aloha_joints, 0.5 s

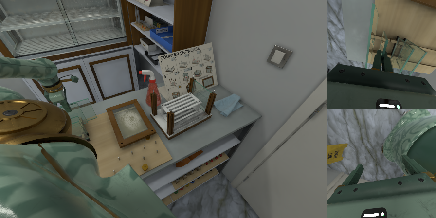R joints -38 9 -10 75 10 -39 5, -9 -253 641, 1 0 -100, -32 95 -1, 110. L joints 71 107 -107 72 128 -66 137, 133 736 1016, 0 0 -100, -31 -95 0, 5. Torso joints 477. Base. Camera 87 58 1517, 51 49 -71, 69 -72 0
[1.234, 1.871, -1.874, 1.255, 2.242, -1.158, 2.398, 0.04, -0.668, 0.155, -0.177, 1.315, 0.168, -0.679, 0.087, 1.00, 0.477, 0.000, 0.000, 0.000]

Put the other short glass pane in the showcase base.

[1.193, 2.012, -1.492, 1.373, 2.276, -1.573, 2.545, 0.00, -0.666, 0.156, -0.178, 1.312, 0.169, -0.678, 0.087, 1.00, 0.477, 0.000, 0.000, 0.000]
